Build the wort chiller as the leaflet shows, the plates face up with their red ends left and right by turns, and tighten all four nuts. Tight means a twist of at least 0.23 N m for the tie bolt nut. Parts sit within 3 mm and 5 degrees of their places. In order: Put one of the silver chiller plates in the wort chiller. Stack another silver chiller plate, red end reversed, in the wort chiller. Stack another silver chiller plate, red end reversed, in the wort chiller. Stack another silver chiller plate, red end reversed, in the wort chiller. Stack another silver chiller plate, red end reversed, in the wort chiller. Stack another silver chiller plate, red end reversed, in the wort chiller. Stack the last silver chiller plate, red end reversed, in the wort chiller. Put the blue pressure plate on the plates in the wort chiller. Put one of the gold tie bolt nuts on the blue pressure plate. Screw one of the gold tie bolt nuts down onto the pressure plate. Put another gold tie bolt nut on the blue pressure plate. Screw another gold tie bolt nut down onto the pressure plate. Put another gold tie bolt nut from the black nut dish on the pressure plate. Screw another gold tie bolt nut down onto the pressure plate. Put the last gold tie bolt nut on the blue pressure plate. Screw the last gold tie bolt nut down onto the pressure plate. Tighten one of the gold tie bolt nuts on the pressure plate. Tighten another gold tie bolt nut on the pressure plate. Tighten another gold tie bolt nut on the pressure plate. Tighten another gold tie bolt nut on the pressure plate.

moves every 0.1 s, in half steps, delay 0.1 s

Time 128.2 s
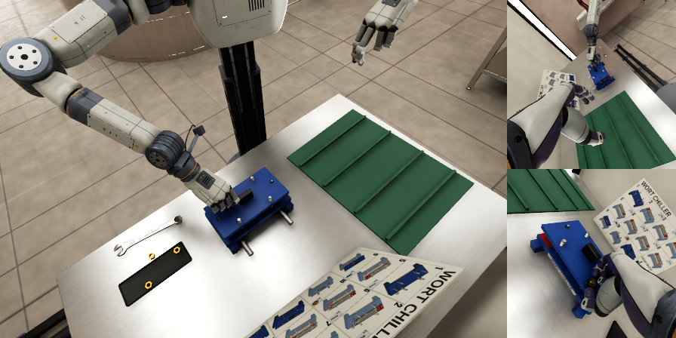C555 R459667337500600500588500453014t517527606i518567607m506543574r491540566l479539559e372577374 L560601400500600500578500563070t515495625i524411625m506411625r490460566l478460559e616564485

Rt500505500i500495500
R500500500500502500500
R498500499500506500500t500504500i500495500
R498500499500510500500i500496500
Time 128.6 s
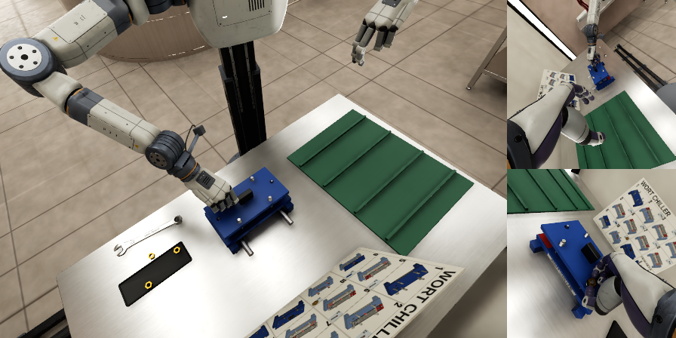C555 R459667336500600500588500452008t517531607i518562608m506543574r491540566l479539559e372577374 L560601400500600500578500563070t515495625i524411625m506411625r490460566l478460559e616564485

R499502502502526501500t500500499i500498499
R499502502502550501500t501507495i502492495m500500498r499500498l500500498
R497502501500570500500t502514492i503487491m500500497r500500497
R497500501498586499500t502513494i503487493m500500497r500500497l501500497
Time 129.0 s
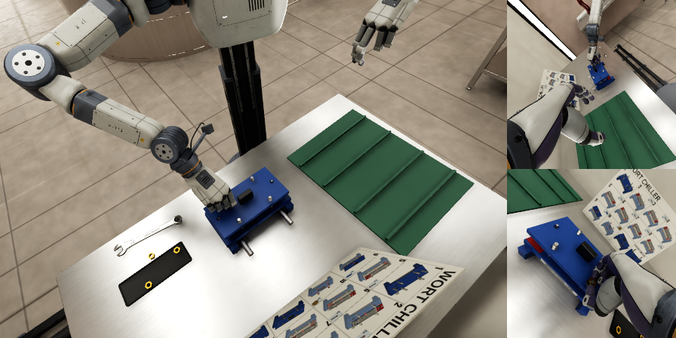C555 R459667336499600501573501432005t518532605i518561607m506543573r490540565l479539558e371581376 L560601400500600500578500563070t515495625i524411625m506411625r490460566l478460559e616564485

R499500502498604499500t501513494i502486493m500500497r500500497
R501500503500616500500t500512495m500500497r500500497l501501498e556556476
R502500501500622500500t500511495i501487494m500500497r500500497l500500498
R502500501500624500500t500510495i502489494m500500497r500500497l500500498e591556464
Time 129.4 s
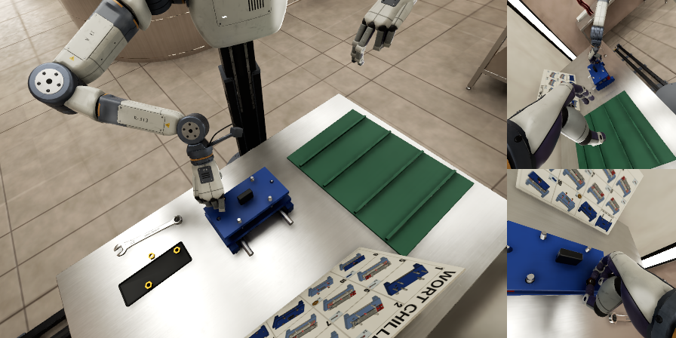C555 R459667337501600501509501400005t518532606i518560608m506543569r490540561l479540555e375593375 L560601400500600500578500563070t515495625i524411625m506411625r490460566l478460559e616564485

R502502501499624502500t500509496i502490495m500500497l500500498
R502502501501624503500t501508496i502491495m500500497r500501497l500501498e602554476
R503502499502626501500t501507497i502492496m500500497l500501498
R503502499502602501500t500506497i501493496m500501498e576536491
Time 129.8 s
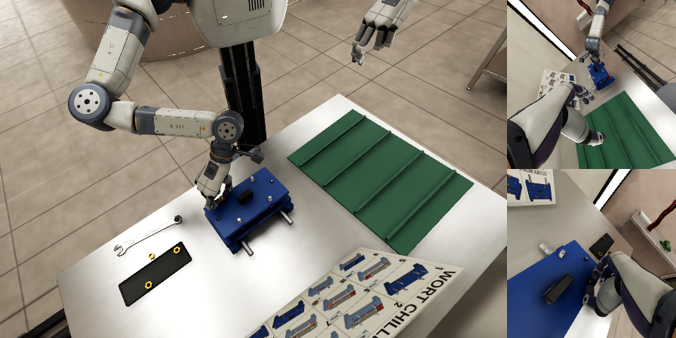C555 R459667338501600500430500429005t518532606i518560608m506544565r490541558l479540553e393604370 L560601400500600500578500563070t515495625i524411625m506411625r490460566l478460559e616564485

R501502498501556503500r499501499l500501499
Rt501505497i501494496m500501499
Rr499501499l500501499
Rr500502499
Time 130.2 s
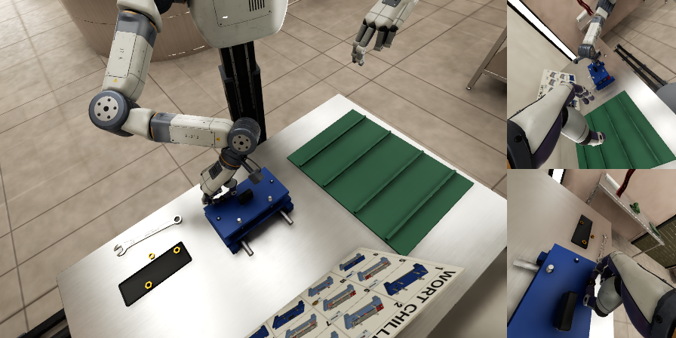C555 R459667338500600499409500458006t517532606i518560608m506545563r490542557l478541551e403609369 L560601400500600500578500563070t515495625i524411625m506411625r490460566l478460559e616565485

Rt501504498i501495497r500501499
R501500496500494500500t500502499i500498499r500500501
R499500496500484500500t500499500i500501500r500499501l500500501
R499500496503448499500t500497500i500503500
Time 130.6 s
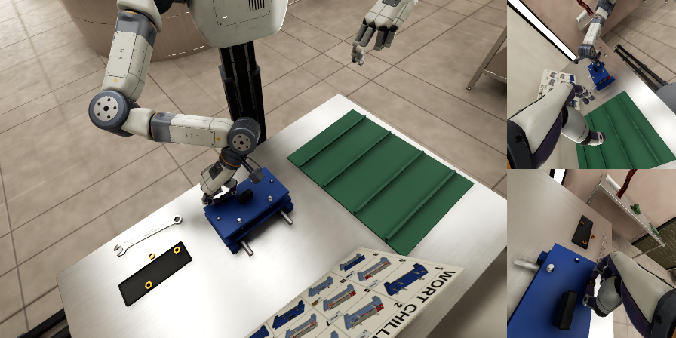C555 R459667338500600499410499456006t518532606i518561608m506545563r490542556l478542551e403609369 L560601400500600500578500563070t515495625i524411625m506411625r490460566l478460559e616565485

R497502495502408501500t500495500i500505500e434458502
R497500497500384500500i499504500
R498500499500376500500t499497500
R499500502502376501500e403440525
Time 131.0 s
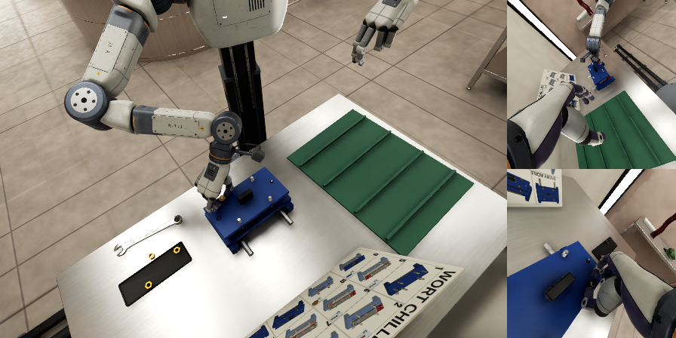C555 R459667337500600500453500411013t518527606i517565608m506545563r490542557l478542552e392602369 L560601400500600500578500563070t515495625i524411625m506411625r490460566l478460559e616564485

R500500500500376500500
R500500500500376500500t500501500i500501500m500499504r500499502l500500501
R500500500500376500500m500499506r500499504l501498504e436440528
R502498501501394498500m500500506
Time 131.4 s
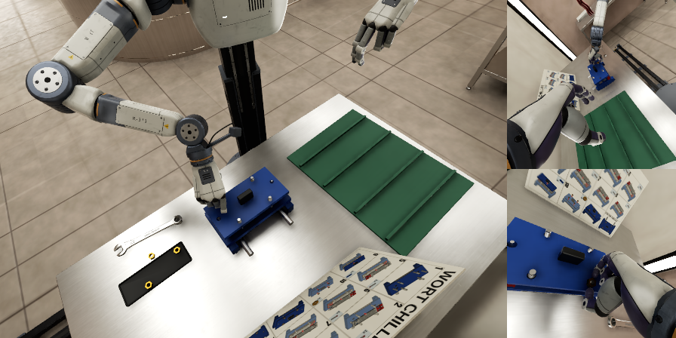C555 R459667337499600500537501407014t517527606i517566608m506544565r490541558l478542552e375591375 L560601400500600500578500563070t515495625i524411625m506411625r490460566l478460559e616564485

R503498499501414496500m500500506r500498504l501498505
R503500499501426498500m500500505r500499505l500499504
R501498496499442497500m500500504l501499503e513444479
R501496496499468497500l500500502
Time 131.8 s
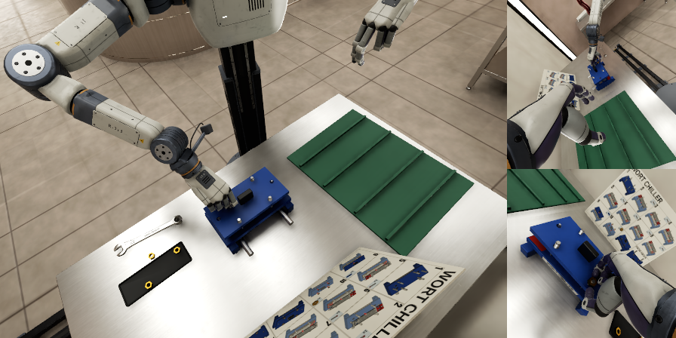C555 R459667337499600500583501444013t517527606i517566608m506544572r490540564l478539558e371581376 L560601400500600500578500563070t515495625i524411625m506411625r490460566l478460559e616564485

Rr500501501
R499500502
Rr500500501
Rt501505500i501495500
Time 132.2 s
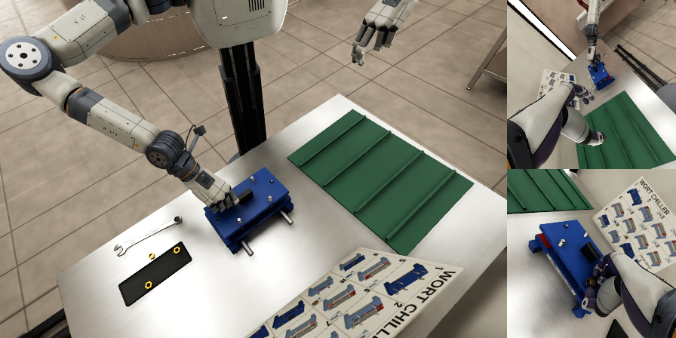C555 R459667336500600500587500451013t517527606i517567608m506544574r490540566l478539560e372576374 L560601400500600500578500563070t515495625i524411625m506411625r490460566l478460559e616565485

hold
R500500500500502500500i500495500
R500500500500506500500t500502500i500496500
R499500502500512500500t500500499i500497499
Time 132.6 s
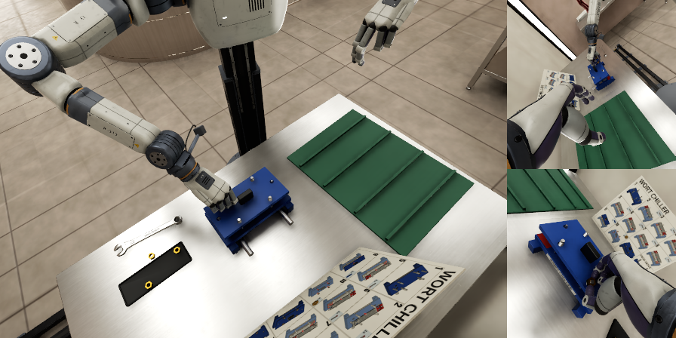C555 R459667336500600500587500450007t518531607i518562608m506544574r490540566l478539560e372576374 L560601400500600500578500563070t515495625i524411625m506411625r490460566l478460559e616565485

R499502502502534501500t501507496i502491495m500500498r500501498l501500498e486542518
R499502502502560501500t502514492i503486491m500500497r500500497
R497500501500578500500t501512494i502488492m500500497r500500497l501500497
R497500501498596499500t501512495i502487494m500500497r500500497
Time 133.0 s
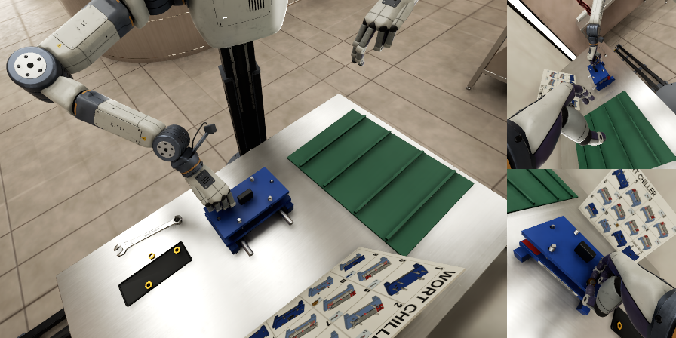C555 R459667337500600501569501427005t518532606i518560607m507544571r490540564l479539558e370583376 L560601400500600500578500563070t515495625i524411625m506411625r490460566l478460559e616565485

R499500502498612499500t500511495m500500497r500500497l501500497e543554484
R499500502500622500500t500510495i502488494m500500497r500500497
R500502500500622500500t500508496i502490494m500500497r500500497l500500498
R500502500499624502500t500507496i502491495m500500497r500501497l500500498e594550463
